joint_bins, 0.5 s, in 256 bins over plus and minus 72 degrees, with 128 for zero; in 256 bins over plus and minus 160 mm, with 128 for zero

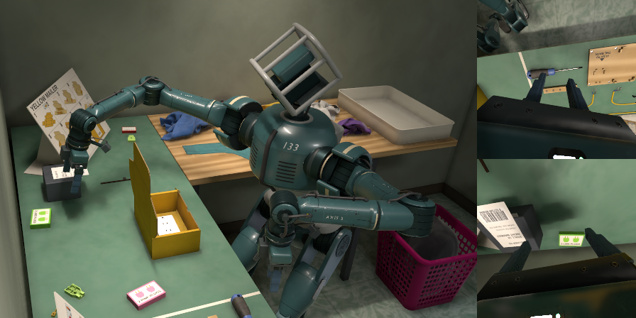R joints 112 63 -114 80 89 -79 34, 533 -469 120, 19 -15 -97, 31 95 -9, 107. L joints 119 59 -110 108 105 -91 3, 429 285 162, 0 0 -100, 68 73 0, 41. Torso joints 309. Base. Camera 1208 828 991, -66 -58 -48, -70 71 9

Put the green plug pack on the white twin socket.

107 103 130 85 136 149 133 247 128 128 128 128 128 128 128 95 128 128 128 128
